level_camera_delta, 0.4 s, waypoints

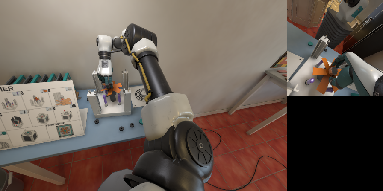R -160 428 515, 1 100 0, 13 -1 -99, 37, tips 15 21 124, 24 73 125, 6 73 125, -10 40 62, -22 40 56. Base. Head -64 42. Camera 610, 6 70 71, 100 -9 0

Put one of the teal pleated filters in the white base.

R500497500500500500499t500500500i500500500m499500500r500501504l501500503 B500500500 E501500
